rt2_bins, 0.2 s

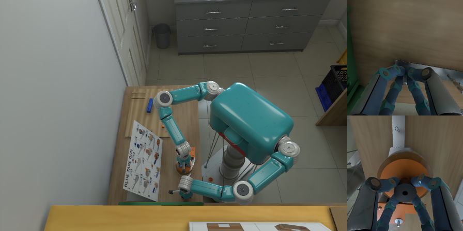R 413 -117 86, -1 0 -100, 4 -100 0, 28, tips 0 -21 123, 22 0 123, 0 20 123, -20 0 123. L 523 21 25, 0 0 -100, 20 -98 0, 1, tips 0 8 123, 8 0 123, 0 -6 123, -6 0 123. Camera 773 310 1476, -33 -44 -83, -75 66 -5

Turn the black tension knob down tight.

0 128 128 128 128 128 149 197 128 119 131 138 129 132 128 138 132 118 129 132 128 128 128 128 128 128 255 128 128 128 128 128 128 128 128 128 128 128 128
